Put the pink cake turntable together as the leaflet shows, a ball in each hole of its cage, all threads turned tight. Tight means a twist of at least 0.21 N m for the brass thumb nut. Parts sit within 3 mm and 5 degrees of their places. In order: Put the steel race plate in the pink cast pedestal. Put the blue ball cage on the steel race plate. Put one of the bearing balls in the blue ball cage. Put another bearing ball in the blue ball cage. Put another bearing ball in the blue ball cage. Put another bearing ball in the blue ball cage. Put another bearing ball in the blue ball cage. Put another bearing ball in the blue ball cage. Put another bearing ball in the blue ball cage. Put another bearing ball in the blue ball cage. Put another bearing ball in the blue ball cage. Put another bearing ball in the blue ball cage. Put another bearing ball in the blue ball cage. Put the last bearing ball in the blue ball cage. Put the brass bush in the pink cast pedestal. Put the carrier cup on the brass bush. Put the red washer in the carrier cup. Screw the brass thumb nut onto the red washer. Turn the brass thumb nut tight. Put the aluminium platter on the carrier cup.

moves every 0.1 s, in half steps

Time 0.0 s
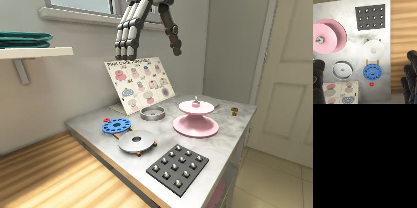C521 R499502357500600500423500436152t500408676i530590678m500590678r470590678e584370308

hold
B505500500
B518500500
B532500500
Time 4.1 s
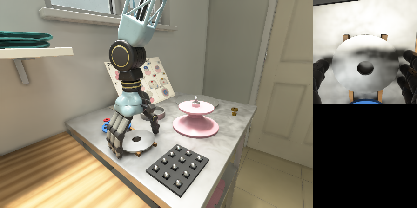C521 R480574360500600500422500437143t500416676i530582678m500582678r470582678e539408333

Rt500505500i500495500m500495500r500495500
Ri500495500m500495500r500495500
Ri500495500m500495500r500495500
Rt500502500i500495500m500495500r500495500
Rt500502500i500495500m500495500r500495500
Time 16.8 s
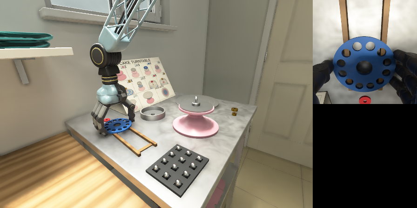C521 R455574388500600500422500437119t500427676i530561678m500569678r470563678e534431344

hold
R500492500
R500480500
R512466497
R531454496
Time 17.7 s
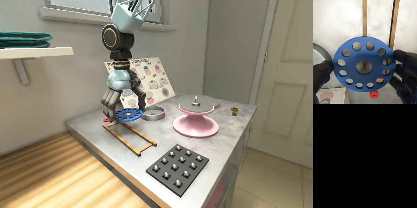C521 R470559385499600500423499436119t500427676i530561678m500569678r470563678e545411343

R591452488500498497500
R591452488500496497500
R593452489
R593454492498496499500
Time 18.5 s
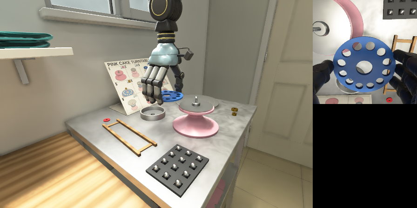C521 R511540381499600500427499432119t500427676i530561678m500569678r470563678e573381339

R597478510500496497500
R594490518498496499500
R585500523498498499500
R570506520498498499500
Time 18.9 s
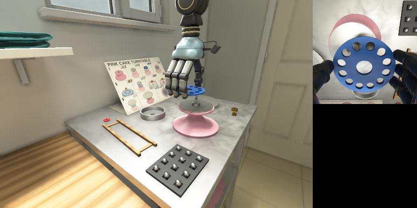C521 R531537385499600500429500430119t500427676i530561678m500569678r470563678e585375339

R548514513
R524520508
R510516503
R503506500
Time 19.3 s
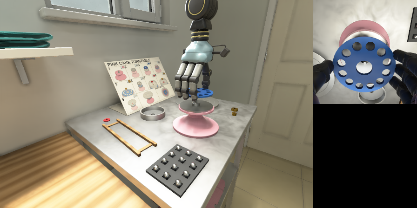C521 R538540387499600500429499430119t500427676i530561678m500569678r470563678e588376342

R500500500501500498500
hold
R500500500
R501506498
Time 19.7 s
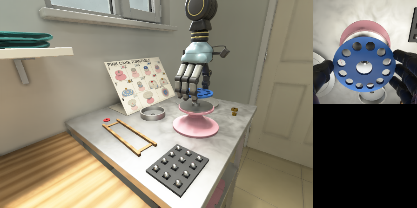C521 R538540386500600500429500430119t500427676i530561678m500569678r470563678e587376341

R501520498
R498530499
R498534499
R501532498
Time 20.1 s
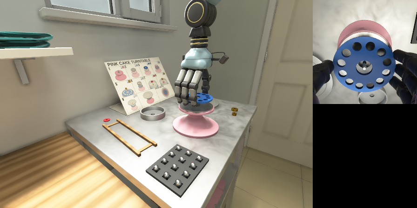C521 R538546386500600500429500430119t500427676i530561678m500569678r470563678e584379344

R500528500
R500522500
R500516500
R500510500
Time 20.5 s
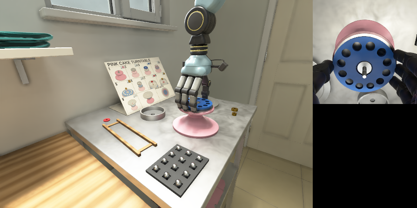C521 R538551386500600500429500430119t500427676i530561678m500569678r470563678e582382347

hold
hold
hold
Rt500516502i500496501m500493501r500495501
Rt500507503i500508502m500500502r500507502
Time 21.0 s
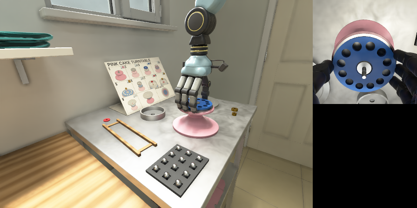C521 R538551386500600499429499429119t500427676i530562678m500570678r470563678e583382347

Rt500490502i500538495m500511502r500533497
Rt500481500i500552485m500513501r500545489
Rt500480498i500541485m500516499r500540485
Rt500488498i500524487r500525487
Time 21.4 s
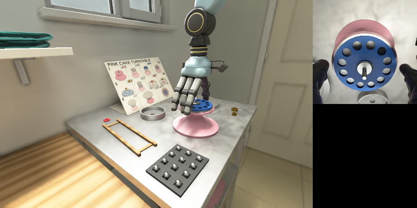C521 R538552386500600500429500430149t500412677i530610668m500585679r470606670e582383347

Ri500511493r500514490
Rt500500501i500509493r500511491
Rt500499500i500506495r500508494
R500492500t500504500m500497500
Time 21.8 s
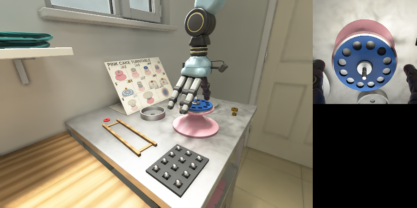C521 R538552386500600500429500430152t500408676i530623659m500590678r470623658e582382347

R500476500t500508500m500493500e505484486
R501464498t500510500m500490500e512478481
R501460498t500511500m500490500e517476480
R501464496500502500500t500509499m500490499e516480479
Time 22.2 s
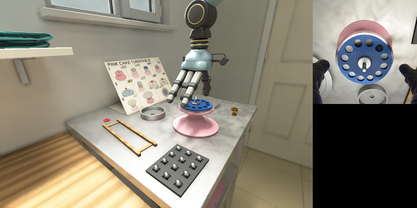C521 R538545386500600500429500430138t500418676i530625657m500579679r470625657e584378343

R496468489499504502500t500507499m500490499e513480480
R494476478497506500500t500506500m500490500
R496484469497506500500t500506500m500490500
R495492464499508502500t500507500m500489500
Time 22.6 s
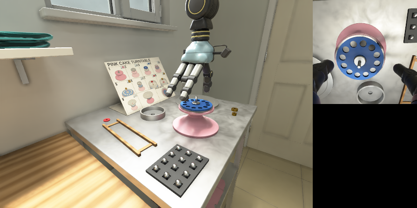C521 R537540382499600499426499432117t500426676i530625657m500567678r470625657e586374339

R493496462499510502500t500508500m500488500
R493498462499510502500t500508499m500489500
R492498461499508502500t500508499m500489500
R492500461499508502500t500508500m500489498
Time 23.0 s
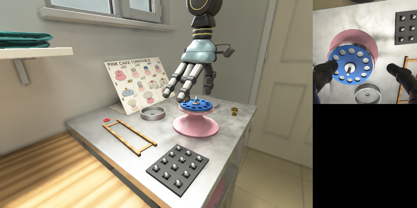C521 R536539373498600499422498438094t500435676i530625657m500553678r470625657e585372334

R490504463496510502500t500508500m500488492
R490508463496510502500t500509500m500488488
R491510466499508502500t500510500m500489485
R488512466499508502500t500510500m500490490
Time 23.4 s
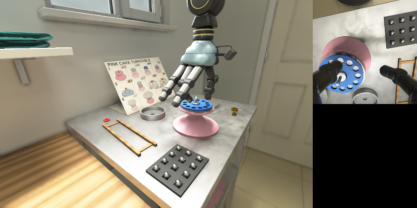C521 R533541365497600498417496444069t500445676i530625657m500537666r470625657e583371332

R485516466499508502500t500510495m500491494
R486518469499508502500t500511490m500490498
R486520469499508502500t500511485m500490499
R485522474499508502500t500510486m500495500
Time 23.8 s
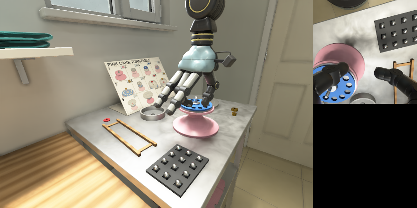C521 R530544358495600497414495449043t500459667i530625657m500525660r470625657e579373330

R484524475499508502500t500510491m500495500
R484524475498508503500t500508496
R484526475498506503500t500506499
R484528478500506503500t500505500
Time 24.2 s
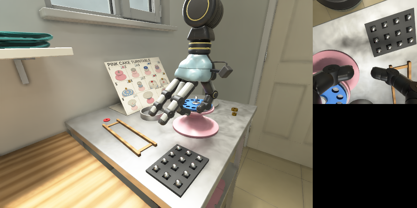C521 R526550353494600496411493454028t500469657i530625657m500521660r470625657e574376331

R483528480500506503500t500506501
R483528480499506502500
R484528481499506502500t500505500
R482528481499506502500t500500499m500498500
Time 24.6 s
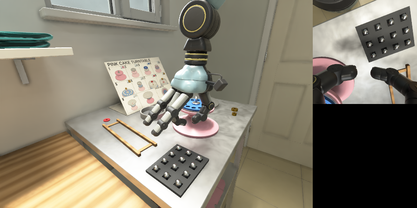C521 R522556348493600496409492459022t500475658i530625657m500520660r470625657e567380331

R483528480499506502500t500502499i500497502m500494498r500496503
R483528480500506503500t500502500i500500499m500500501r500499500
R482528481500506503500t500502500i500499500m500498499r500500501
R483530480500506500500t500502501i500502498m500503501r500503498
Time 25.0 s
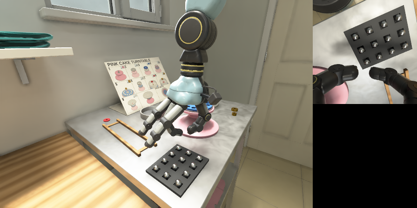C521 R518563344491600496408490463018t500477657i530623658m500518660r470623658e561385331

R483530482500506500500
R485526484500506503500t500501500i500501500
R486522485500506503500i500501500
R491516488
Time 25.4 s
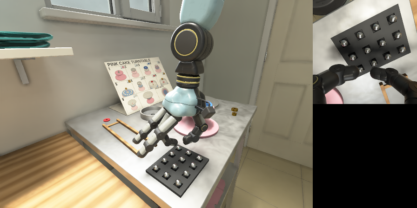C521 R515569340490599497406490468018t500478658i530625656m500520660r470625657e555389331

hold
R498500499
hold
hold
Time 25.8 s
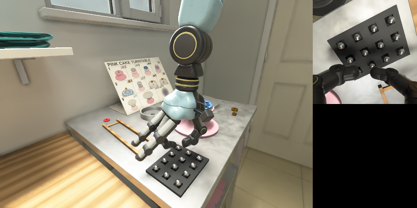C521 R514570340490599497406490468018t500478658i530625657m500520660r470625657e554390330

R502494514500494500500
R504488528500490500500
R503494532500488500500
R502504527500490500500
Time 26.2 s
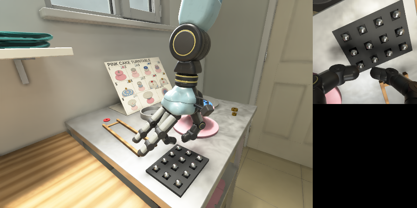C521 R515568344490599496408490462018t500478658i530625657m500520660r470625657e556390334

R501504516
hold
hold
hold
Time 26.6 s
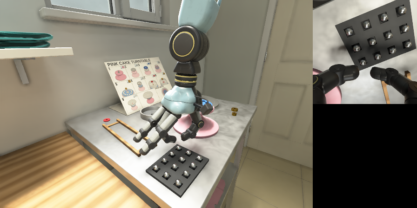C521 R515569346491599496409490460018t500478658i530625657m500520660r470625657e557390335

R500514500
R501526498
R500532500
R500528500
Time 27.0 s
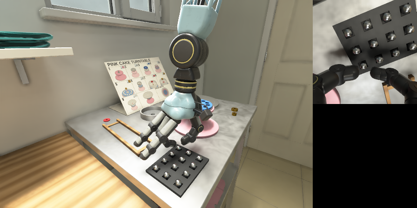C521 R515573346491599496409490460018t500478658i530625657m500520660r470625657e555394337

R501522498
R500514500
R500506500
hold
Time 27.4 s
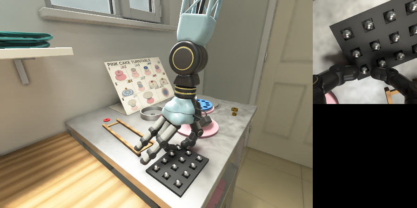C521 R515577346491599496409490460018t500478657i530625657m500520660r470625657e553396338

R500502500
hold
Rt500501501m500498500
Rt500504501m500495500
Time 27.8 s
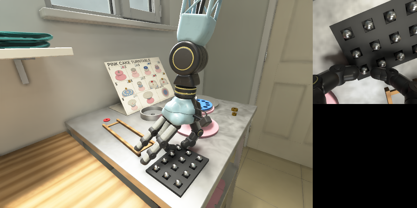C521 R515577346491599496409490460018t500478657i530625657m500519660r470625657e553396338

hold
Rt500504500m500495500
Rt500503500m500495500
Rt500499500m500499499
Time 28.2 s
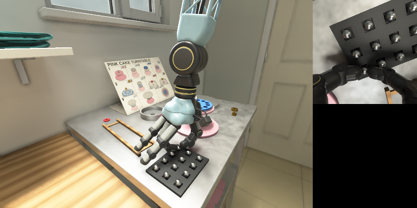C521 R515577346491599496409490460009t500482658i530625657m500515660r470625657e553396338

Rt500500499i500498502m500498498r500497502
Ri500495504r500495504
Rt500501500i500494505m500497499r500495505
Ri500495504r500492506
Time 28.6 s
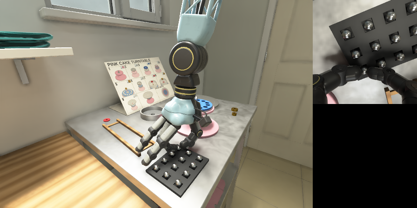C521 R515577346491599496409490460009t500482657i530620661m500514659r470621660e553397338

R502498501i500494505r500492506
R502482501i500494504r500493505
R504464505i500496503r500496503
R513442522
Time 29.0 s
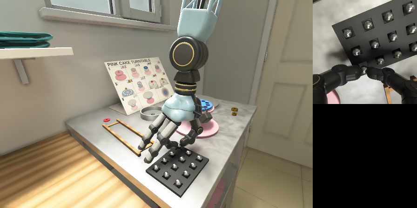C521 R515573346490599496409490460009t500482658i530613666m500514660r470612667e555393337

R523428540500502497500t500502499i500497502r500498501
R528420553e560444487
R531418558501502496500e561446485
R532420561501504496500e561452488
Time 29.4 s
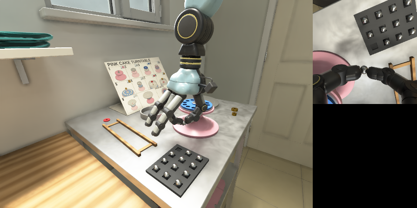C521 R521556357492600497408491461008t500482658i530611668m500514660r470610668e568381335

R535424566501504496500
R539432572501504496500
R541442576502504494500
R543456582502504494500
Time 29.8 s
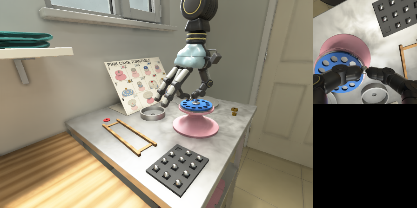C521 R529541372495600498407495464008t500482658i530611668m500514660r470610668e580374334

R547472587502504494500
R547494587502504494500
R543516580502504494500
R532538561502504497500
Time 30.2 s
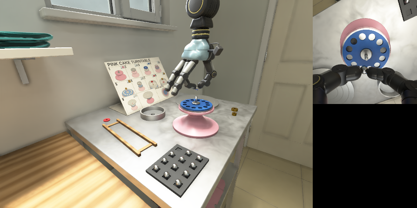C521 R539538389498600499406498466008t500482658i530611668m500514660r470610668e585376340

R521550538
R513552520501502498500
R504546508
R499536502
